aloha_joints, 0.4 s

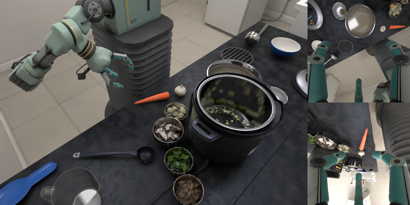R joints 19 67 13 137 -112 114 64, 338 -286 201, 28 52 -81, -70 69 20, 75, tips 0 -46 147, 39 23 146, -39 23 146. L joints 141 22 -117 62 -101 140 -109, 495 199 469, 0 0 -100, 0 -100 0, 142, tips 0 82 147, 71 -41 147, -71 -41 147. Torso joints 291. Camera 858 -571 708, -50 43 -75, 66 75 -2
[2.462, 0.390, -2.038, 1.078, -1.766, 2.440, -1.894, 1.00, 0.000, 0.082, 0.147, 0.071, -0.041, 0.147, -0.071, -0.041, 0.147, 0.335, 1.171, 0.232, 2.392, -1.959, 1.988, 1.118, 0.53, 0.000, -0.046, 0.147, 0.039, 0.023, 0.146, -0.039, 0.023, 0.146, 0.291]

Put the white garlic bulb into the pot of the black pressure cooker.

[2.461, 0.393, -2.036, 1.083, -1.765, 2.438, -1.889, 1.00, 0.000, 0.082, 0.147, 0.071, -0.041, 0.147, -0.071, -0.041, 0.147, 0.821, 0.911, -0.472, 2.354, -2.244, 2.062, 1.223, 0.53, 0.000, -0.046, 0.147, 0.040, 0.023, 0.146, -0.040, 0.023, 0.146, 0.291]
